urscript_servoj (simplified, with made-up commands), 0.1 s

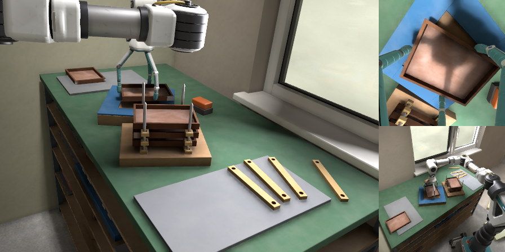R joints 84 77 -78 94 -92 91 -88, 491 -437 884, 0 1 -100, 25 -97 -1, 145, tips 0 -74 201, 69 41 200, -70 41 200. Torso joints 298. Base. Camera -606 -572 1290, 90 -4 -44, -1 -100 8
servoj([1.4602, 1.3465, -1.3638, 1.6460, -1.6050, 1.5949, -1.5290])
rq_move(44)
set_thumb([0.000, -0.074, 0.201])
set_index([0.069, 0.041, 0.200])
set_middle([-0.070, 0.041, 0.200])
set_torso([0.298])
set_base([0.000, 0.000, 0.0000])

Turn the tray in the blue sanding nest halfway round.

servoj([1.4731, 1.3491, -1.3809, 1.6487, -1.6005, 1.5943, -1.7457])
rq_move(67)
set_thumb([0.000, -0.070, 0.202])
set_index([0.047, 0.035, 0.202])
set_middle([-0.046, 0.036, 0.202])
set_base([0.000, 0.000, -0.0001])
